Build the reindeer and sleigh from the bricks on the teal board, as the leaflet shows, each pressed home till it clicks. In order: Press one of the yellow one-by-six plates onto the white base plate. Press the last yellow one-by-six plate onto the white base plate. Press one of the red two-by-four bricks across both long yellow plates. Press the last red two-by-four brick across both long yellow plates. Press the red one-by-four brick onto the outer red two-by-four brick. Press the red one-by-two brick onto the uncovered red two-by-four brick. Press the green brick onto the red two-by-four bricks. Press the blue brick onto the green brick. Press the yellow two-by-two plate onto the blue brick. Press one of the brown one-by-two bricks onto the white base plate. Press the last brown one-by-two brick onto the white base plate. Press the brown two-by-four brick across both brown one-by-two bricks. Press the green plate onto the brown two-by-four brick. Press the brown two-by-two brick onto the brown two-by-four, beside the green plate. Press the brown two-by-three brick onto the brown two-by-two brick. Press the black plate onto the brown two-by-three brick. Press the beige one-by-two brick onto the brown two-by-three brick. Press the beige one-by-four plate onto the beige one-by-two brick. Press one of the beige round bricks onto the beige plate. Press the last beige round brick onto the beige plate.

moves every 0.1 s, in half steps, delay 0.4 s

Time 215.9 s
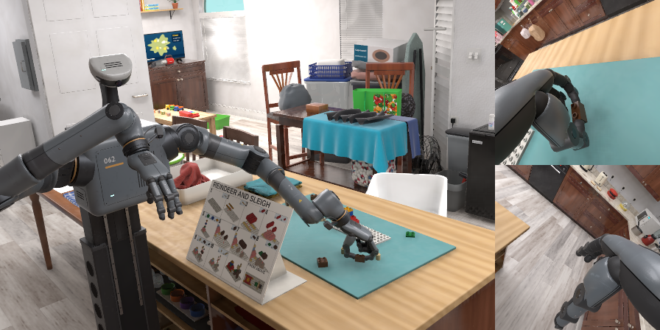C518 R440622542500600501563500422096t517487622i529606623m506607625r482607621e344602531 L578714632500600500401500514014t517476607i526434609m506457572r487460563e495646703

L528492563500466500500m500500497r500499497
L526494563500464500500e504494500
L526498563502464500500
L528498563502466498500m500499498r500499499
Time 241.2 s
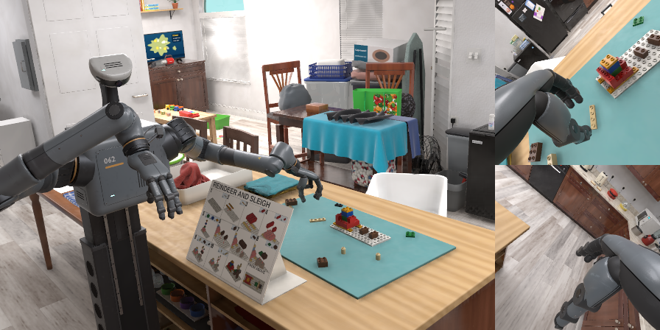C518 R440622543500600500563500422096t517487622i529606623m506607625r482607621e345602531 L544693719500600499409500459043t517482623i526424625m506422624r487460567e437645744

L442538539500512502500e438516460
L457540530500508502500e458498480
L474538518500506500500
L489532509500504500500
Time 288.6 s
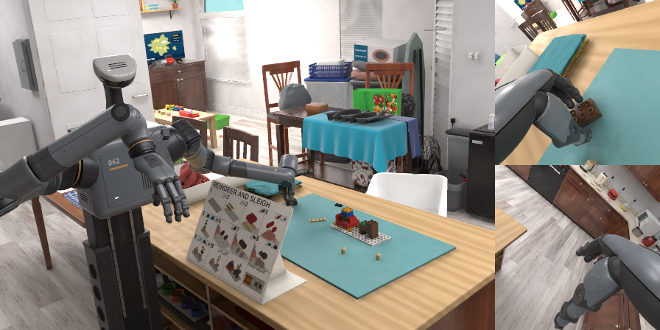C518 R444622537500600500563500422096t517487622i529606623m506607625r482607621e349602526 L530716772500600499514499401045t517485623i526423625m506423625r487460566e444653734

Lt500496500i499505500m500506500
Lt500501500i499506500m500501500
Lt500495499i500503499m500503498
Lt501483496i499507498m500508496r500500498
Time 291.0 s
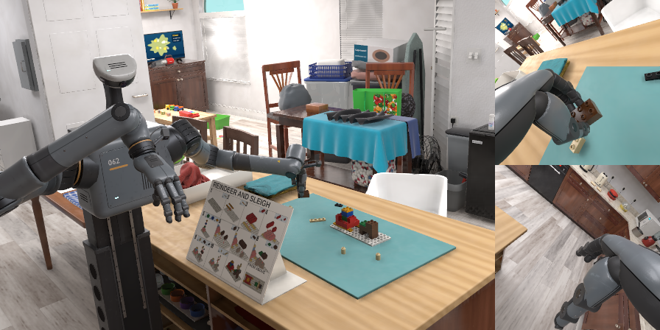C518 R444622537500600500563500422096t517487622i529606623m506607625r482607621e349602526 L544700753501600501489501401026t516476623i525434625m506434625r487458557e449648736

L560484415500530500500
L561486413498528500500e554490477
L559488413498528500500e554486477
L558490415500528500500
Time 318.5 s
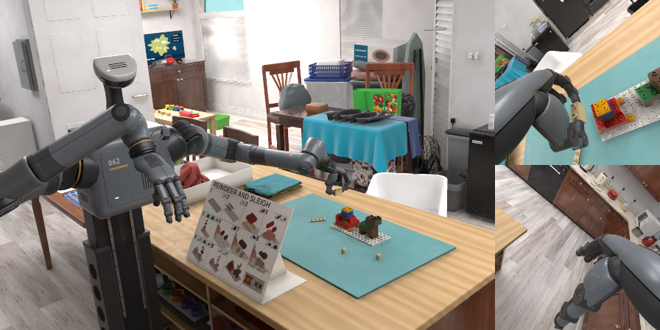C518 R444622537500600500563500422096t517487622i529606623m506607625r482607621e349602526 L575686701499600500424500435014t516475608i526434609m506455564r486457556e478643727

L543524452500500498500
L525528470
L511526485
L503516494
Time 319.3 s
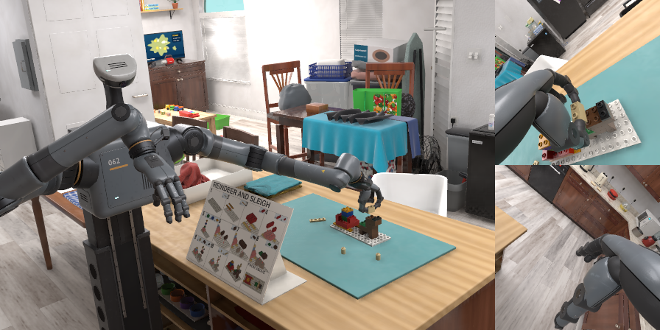C518 R445622537500600500563500422096t517487622i529606623m506607625r482607621e349602526 L596695680500600500425500434015t518475608i526434609m506455564r486457556e495645706

L498508498500498500500
L498508500
L498506500
L498506500
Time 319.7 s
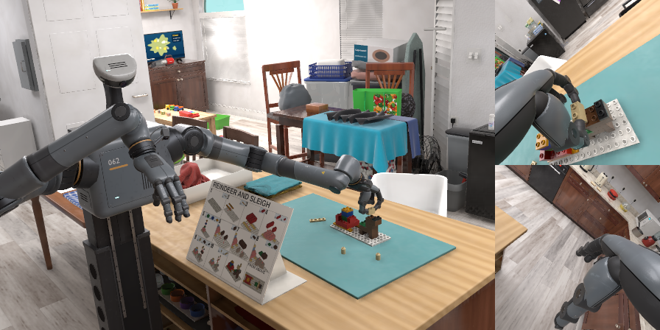C518 R444622537500600500563500422096t517487622i529606623m506607625r482607621e349602526 L596695680500600500425500434015t518475608i526434609m506455564r486457556e495646706

L500506500
L500506500
hold
Lt502484494
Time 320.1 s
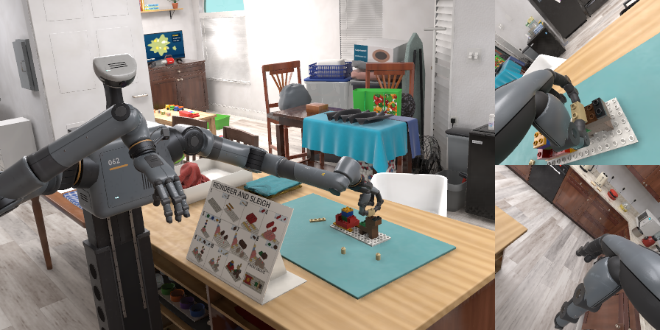C518 R445622537500600500563500423096t517487622i529606623m506607625r482607621e349602526 L596697680500600500425500433015t518475608i526434609m506455564r486457556e495646705

L500504500
hold
hold
L500506500
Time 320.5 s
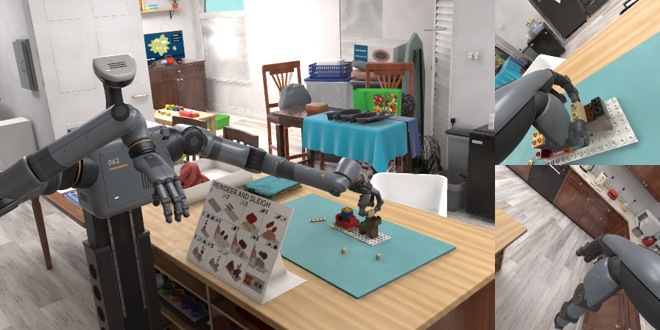C518 R444622537500600500563500423096t517487622i529606623m506607625r482607621e349602526 L596698680500600500425500433015t518475608i526434609m506455564r486457556e495647705

L500512500
L500514500
L500514500
L500514500
L500516502
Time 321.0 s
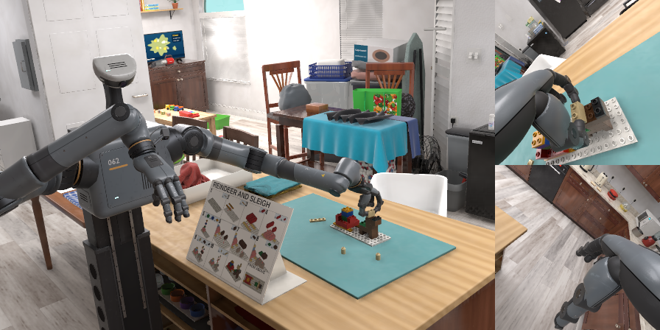C518 R444622537500600500563500422096t517487622i529606623m506607625r482607621e349602526 L596698680500600500425500433015t517475608i526434609m506455564r486457556e495647705

L500518502
L500520500
hold
L500520502
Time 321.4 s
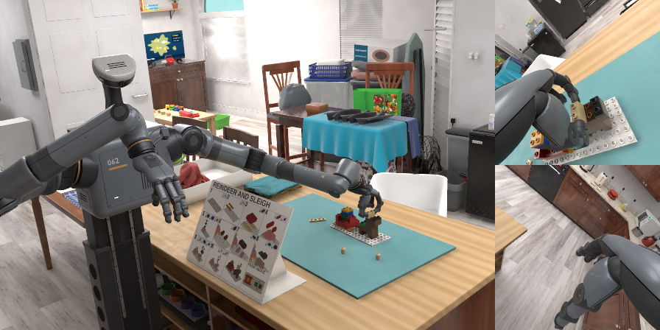C518 R444622537500600500563500423096t517487622i529606623m506607625r482607621e349602526 L596699680501600500425501433015t517475608i526434609m506455564r486457556e495647705

hold
L500522502
hold
hold
L500512500t501492498i499509496
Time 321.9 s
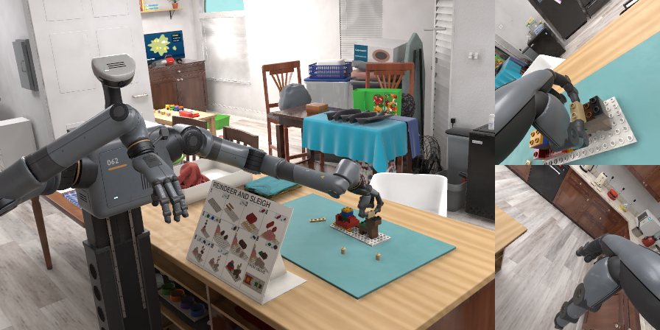C518 R444622537500600501563500422096t517487622i529606623m506607625r482607621e349602526 L596699680501600500425501433015t517475607i526433608m506455564r486457556e495647705

L500504500t500500501i500501500
L500502500t500501500i500499500
L500498500t500502500i500499500
L500484500500502502500t500503500i500498500
L500466502500504504500t500503500i500498500
L491460511500516502500t500505500i500495500m500501504r500501504
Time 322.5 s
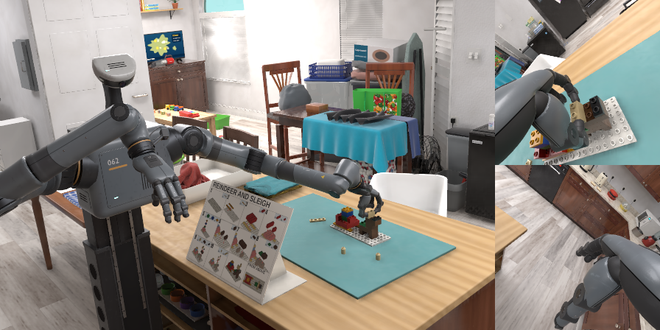C518 R444622537500600500563500422096t517487622i529606623m506607625r482607621e349602526 L596699680500600500425500433015t517476608i526433608m506455564r486457556e495647705

L482464520500530500500t500503500m500500506r500501505
L475474528500536500500m500500506r500501505
L473486530500538502500m500500506r500501505
L473496532500538502500m500501505r500501505
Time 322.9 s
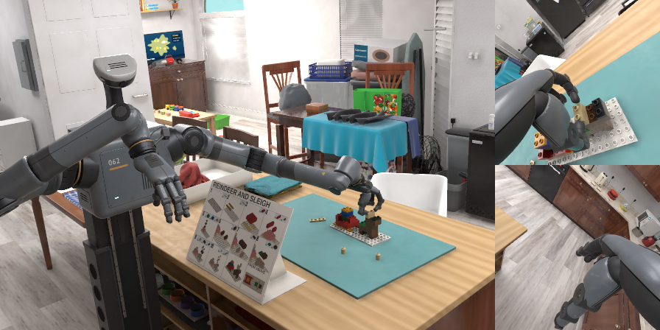C518 R445622537500600500563500422096t517487622i529606623m506607625r482607621e349602526 L596695680499600500424499434019t517479608i526431608m506455564r486457556e495646706

L473500532500538500500
L471504531498536500500m500500502
L471504531498536500500r500500501
L471506531500536500500e460486536
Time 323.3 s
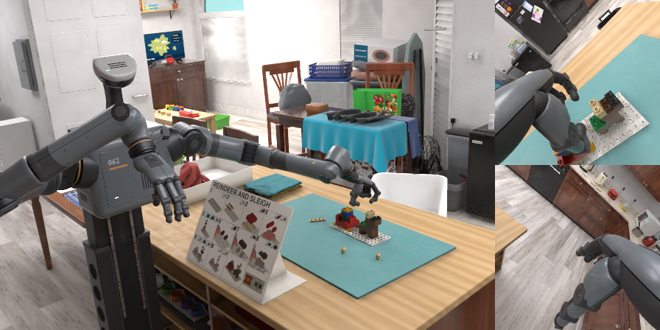C518 R444622537500600500563500423096t517487622i529606623m506607625r482607621e349602526 L590689686498600501409499460024t517482607i526426609m506456572r487459564e486641721

L473508532500536500500e465482533
L473508532500536502500
L473510532500538502500
L471510529500538500500
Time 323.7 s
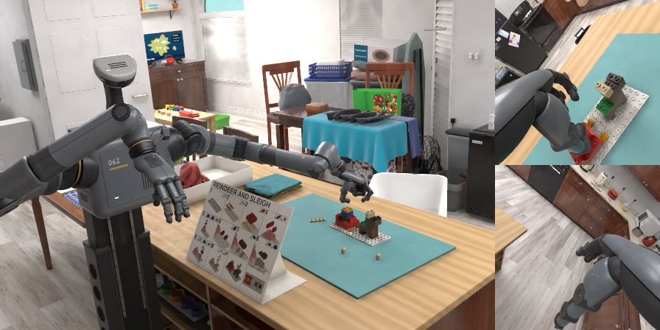C518 R445622537500600501563500423096t517487622i529606623m506607625r482607621e349602526 L584690692499600500401499484024t517482607i526426609m506456575r487460566e478640728

L471510529500536500500
L471512531500536500500
L473514532500536500500
L473516530500538502500
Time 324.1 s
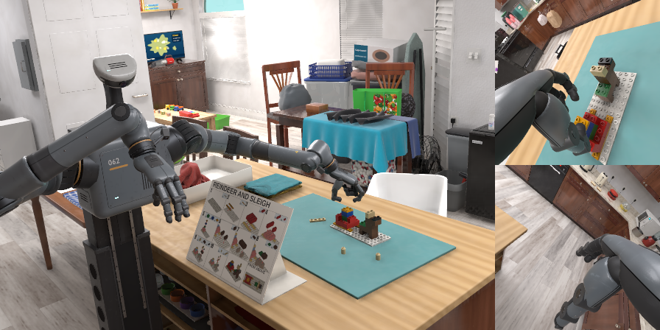C518 R445622537500600501563500422096t517487622i529606623m506607625r482607621e349602526 L577692700499600501401499516024t517482607i526426609m506456575r487460567e468636735

L473516530500538502500
L473516530500536500500
L471518529500536502500
L473518530500538502500
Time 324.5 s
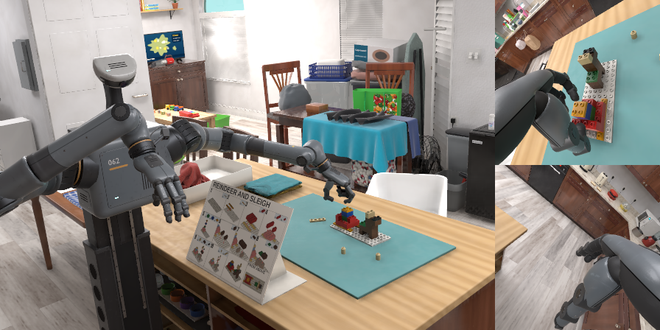C518 R444622537500600500563500423096t517487622i529606623m506607625r482607621e349602526 L572695705500600502408499539024t517482607i526426609m506456575r487460567e464634738

L475520530500538500500
L473522528500538500500
L473524528500538502500
L475526528500538502500
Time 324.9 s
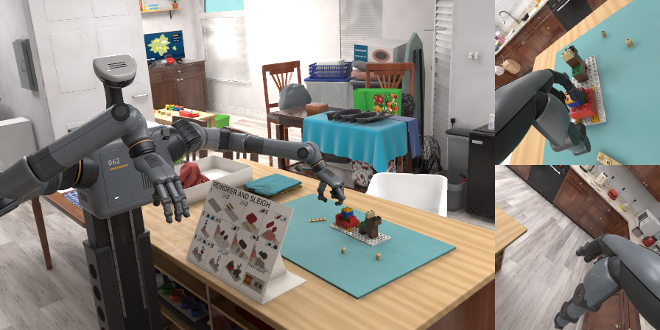C518 R444622537500600500563500423096t517487622i529606623m506607625r482607621e349602526 L565699713500600501425499566024t517482607i526426609m506456575r487460567e461635739

L475530526500536500500
L480536522502536500500
L484542519502534502500
L491538509500522502500
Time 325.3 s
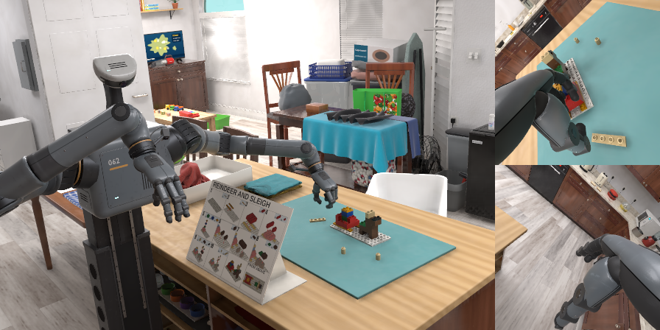C518 R444622537500600500563500423096t517487622i529606623m506607625r482607621e349602526 L560703718500600501445499583024t517482607i526426609m506456575r487460567e462638737

L498530504500508500500
L498516500
L498504500
hold
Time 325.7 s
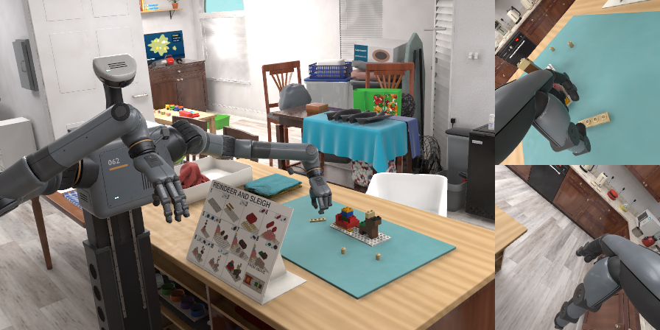C518 R444622537500600500563500422096t517487622i529606623m506607625r482607621e349602526 L555712723500600501471499596024t517482607i526426609m506456575r487460567e468642733

hold
L502512500500502500500t501497500i500502500
L502524500498504502500t501495500i500505500
L502526498
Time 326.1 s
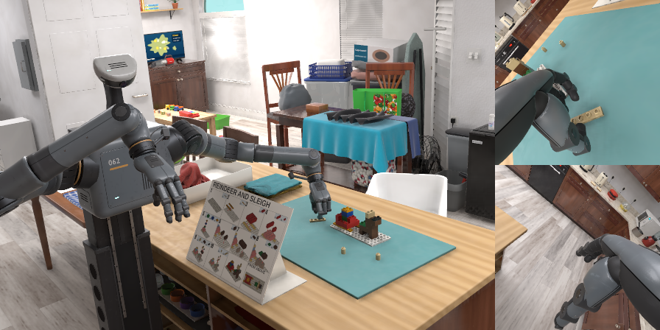C518 R444622537500600500563500422096t517487622i529606623m506607625r482607621e349602526 L555716724501600501473499596024t517482607i526426609m506456575r487460567e468643732

L502520500t500499500i500501500
L498512500t500495499i500504499m500500498r500500498
Lt500499500i500501500m500501500r500501500
Lt500499499i500504499m500500499r500501500
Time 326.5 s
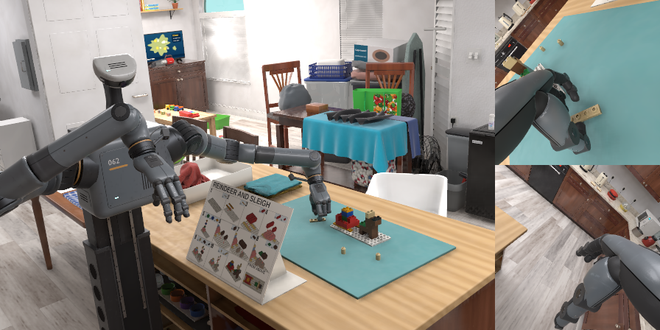C518 R444622537500600500563500422096t517487622i529606623m506607625r482607621e349602526 L555719724500600500474500597019t518478608i526430609m506456575r487460567e471645730

Lt500501501i500499501m500500501r500500501
Lt500499501i500502501
Lt500496501i500504501
Lt500495500
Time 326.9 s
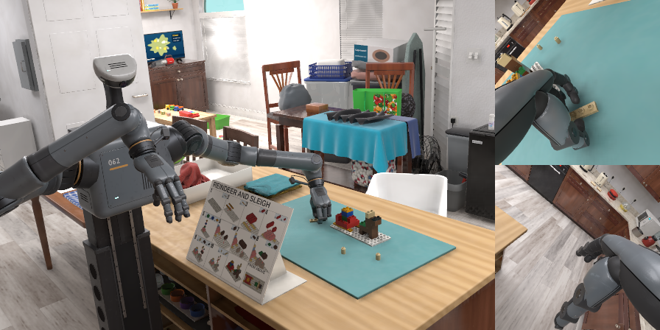C518 R444622537500600500563500422096t517487622i529606623m506607625r482607621e349602526 L555721723500600500475500597014t518475607i526432608m506456574r487460566e471646729

Li500505500
Lt500497500i500505500
Li500505500
Lt500498500i500505500
Lt500498500i500501500
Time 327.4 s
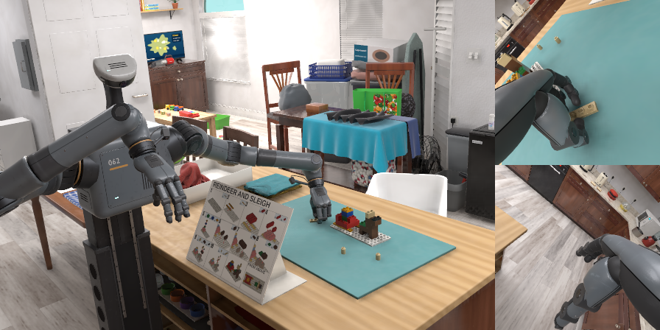C518 R445622537500600500563500422096t517487622i529606623m506607625r482607621e349602526 L555721723500600500474500597009t518472608i525436609m506456575r487460567e471646730

Lt500496498i499505497m500500499r500500499
L500502502t501490494i499511493m500500497r500500497
Lt502486492i499515490
L500504500m500500497r500500497
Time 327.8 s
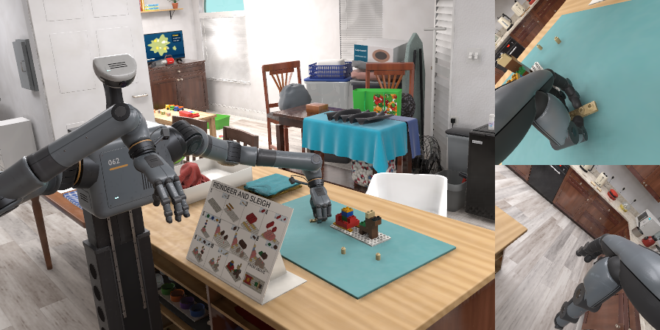C518 R444622537500600500563500422096t517487622i529606623m506607625r482607621e349602526 L555721723500600500474500597003t518469608i525442610m506456575r487460567e471646730

Lt503484493i499517490m500500497r500500497
Lm500500497r500500497
Lm500500497r500500497
Lm500500497r500500497
hold
Lm500500497r500499498
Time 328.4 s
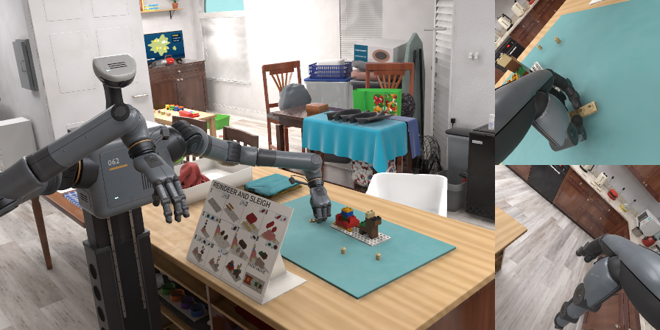C518 R444622537500600500563500422096t517487622i529606623m506607625r482607621e349602526 L555721723500600500474500597002t517468607i525442609m506456571r487460562e471646729

hold
L500502502
L500488500m500499498r500499499
L502468498
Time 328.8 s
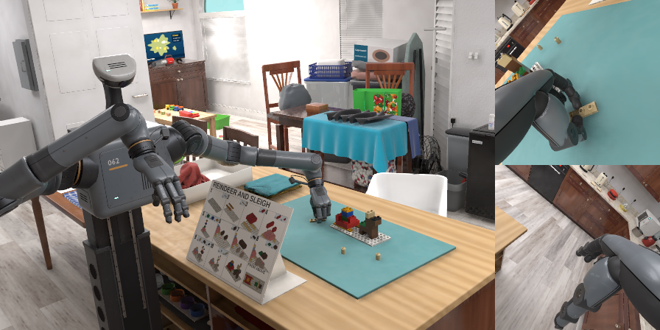C518 R444622537500600500563500422096t517487622i529606623m506607625r482607621e349602526 L555721723500600500475500597002t517468607i525443609m506456567r487460559e471646729

L509448489498496500500
L520436478498490500500
L536434461500484500500
L550436445500482500500
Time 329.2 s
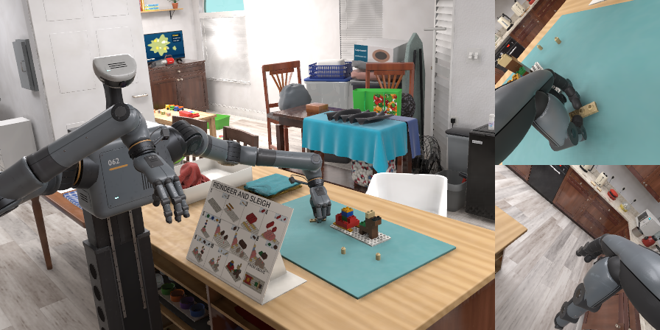C518 R445622537500600500563500422096t517487622i529606623m506607625r482607621e349602526 L555720723500600500474500597002t517468608i525443610m506456564r487459557e470645730

L558444437500480500500e527478495
L563450434500480498500e533478489
L563454432500480498500e538482484
L563458434500480500500e543484476
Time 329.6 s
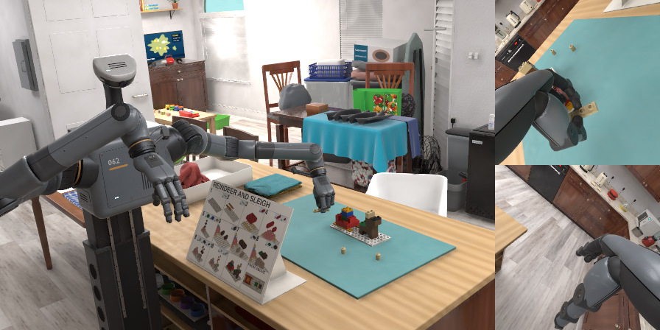C518 R444622537500600500563500423096t517487622i529606623m506607625r482607621e349602526 L560707719500600500467500595003t517468608i525443610m506455563r487458557e470641733

L563462430500480500500e545486470
L565466428500480498500e547486466
L565476430500480498500e546486462
L563484434500480498500
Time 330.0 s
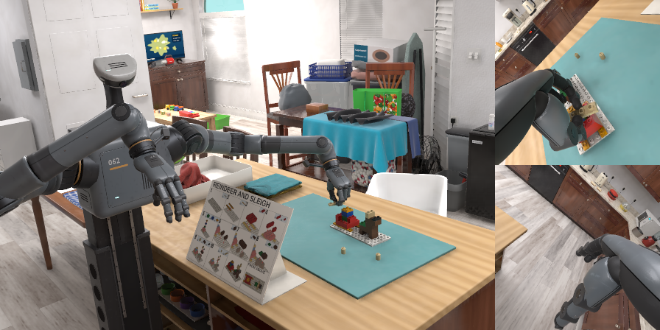C518 R444622537500600500563500422096t517487622i529606623m506607625r482607621e349602526 L575695702500600500452500588003t517468608i525443610m506455563r487458557e480636728

L554498443500484498500
L540514456498488498500
L521524474498492498500
L507526491500496498500
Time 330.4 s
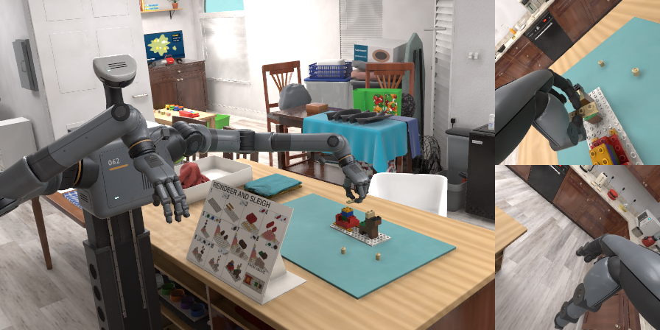C518 R444622537500600500563500422096t517487622i529606623m506607625r482607621e349602526 L589688687499600500439499579003t517468608i525443610m506455563r487458557e491633720

L500516500
hold
hold
Li499517488r500499500
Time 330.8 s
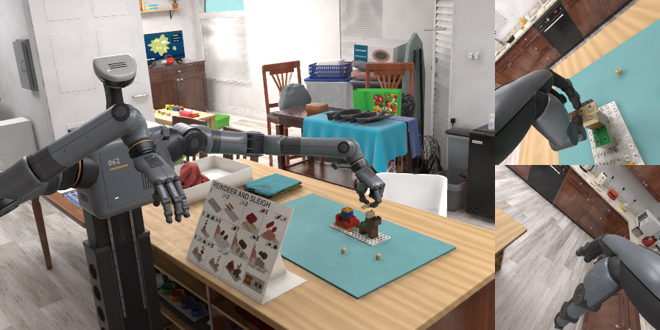C518 R445622537500600500563500422096t517487622i529606623m506607625r482607621e349602526 L597690679500600500433500574003t517468608i525443610m506455563r487458557e495634714

L500502500
L502504502
L504506502
L502506500
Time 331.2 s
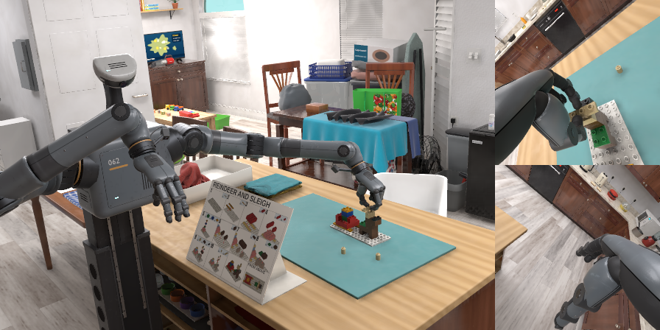C518 R444622537500600500563500422096t517487622i529606623m506607625r482607621e349602526 L597692679500600500432500574003t517468608i525443610m506455563r486458557e495635714

L500506500
L500506502
L500506502
L500508500
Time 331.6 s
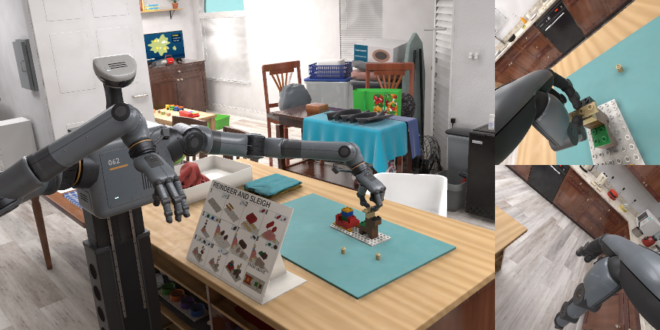C518 R445622537500600500563500423096t517487622i529606623m506607625r482607621e349602526 L597693679500600500432500574003t517468608i525443610m506455563r486457557e495636713

L500512500
L500514500
L500516500
hold
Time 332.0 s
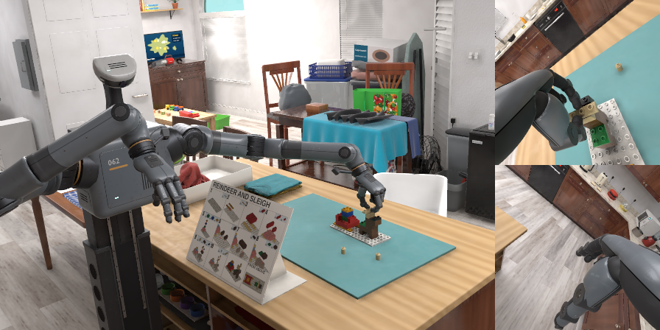C518 R444622537500600500563500422096t517487622i529606623m506607625r482607621e349602526 L597694679501600500432500574003t517469608i525443610m506455563r486457557e495636712

hold
L500510500
L500506500
hold
